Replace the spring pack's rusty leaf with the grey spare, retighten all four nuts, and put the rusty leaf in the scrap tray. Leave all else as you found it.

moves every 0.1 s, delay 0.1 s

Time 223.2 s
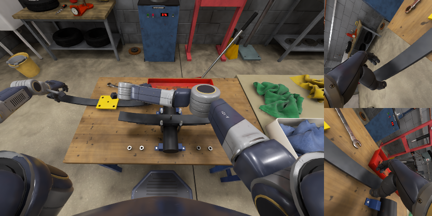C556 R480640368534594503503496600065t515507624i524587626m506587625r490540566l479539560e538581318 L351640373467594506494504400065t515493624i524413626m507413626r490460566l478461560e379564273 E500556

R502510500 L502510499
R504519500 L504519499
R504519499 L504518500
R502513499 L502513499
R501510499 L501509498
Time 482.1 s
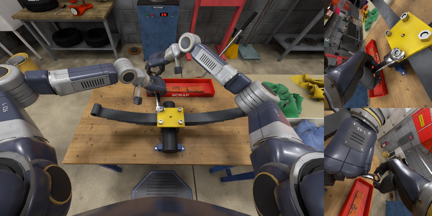C556 R491606381485596524402483505018t514533623i525567626m506565626r490543556l478542551e578577316 L495620355494596526402499481000t517460606i519449608m507455562r490456555l478458550e402555307 E500556

Li501501499r500502504l501502504
Lt501494496i501505497m500500504r500501503
Lt502489494i502510494m500500501r500500501
R502500498 Lt502488493i502511493m500499499r500499499l500499499
R503500498 L500498499m500500497r500499498l500499498
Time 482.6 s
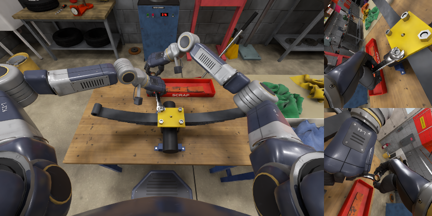C556 R491606381485596524401483504018t514534623i526568626m506565626r490543556l478542551e578577317 L495620355494596526402499481000t517460606i519450607m506456566r490458559l478460554e402555308 E500556

Lt502488493r500499497
R501500498t502520492 Li502511493m500499498l500499498
R500500499 L500498500
R499499501 L499498501m500499499
R498498503 L498498503t502487493
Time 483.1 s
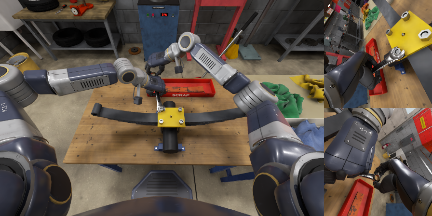C556 R491606381485596524401483504018t515534623i526568626m506565626r490543556l478542551e577577317 L495619356494596526402499481000t517460606i520450607m506455563r490457556l478458551e402556308 E500556

R497498505 L497497505
R496497506 L497496506
R497496506 L497496506t503488493
R498497503 L498496503i502510493
Rt501521492i497486496m500490496
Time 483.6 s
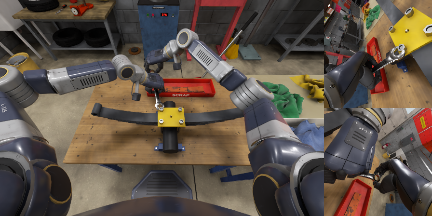C556 R490605384485596524401483504018t515534623i526568626m506565626r490543556l478542551e574576318 L493618359494596526402499481000t517459606i520450608m506455563r490457556l478458551e402556307 E500556

Lt502489493
hold
R501499499
hold
R499497501 L499497501
R497492504 L498492504t503488493
R497488505e493495502 L497488505e501494501
